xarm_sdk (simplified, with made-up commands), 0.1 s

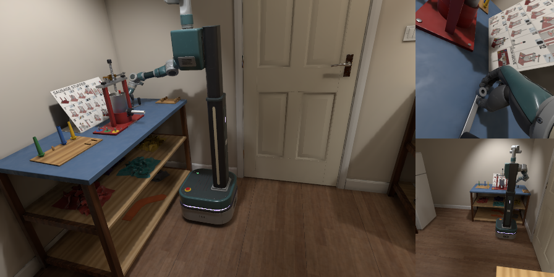R 651 -141 783, 1 -1 -100, 37 93 0, 24, tips 15 24 125, 24 64 126, 6 64 126, -10 41 66, -22 39 59. Base. Camera -513 1467 1349, 29 -86 -43, -96 -29 -7
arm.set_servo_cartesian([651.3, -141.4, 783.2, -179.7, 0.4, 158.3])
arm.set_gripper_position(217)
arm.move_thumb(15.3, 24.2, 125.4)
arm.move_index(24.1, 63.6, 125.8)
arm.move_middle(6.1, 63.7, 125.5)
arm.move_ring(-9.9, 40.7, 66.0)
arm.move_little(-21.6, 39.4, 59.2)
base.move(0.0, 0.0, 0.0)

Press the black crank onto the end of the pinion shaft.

arm.set_servo_cartesian([650.8, -140.7, 779.8, -180.1, 0.4, 158.3])
arm.set_gripper_position(63)
arm.move_thumb(15.3, 33.5, 124.3)
arm.move_index(23.9, 62.9, 125.6)
arm.move_middle(6.1, 63.9, 125.6)
arm.move_ring(-9.9, 40.7, 65.4)
arm.move_little(-21.4, 39.4, 59.2)
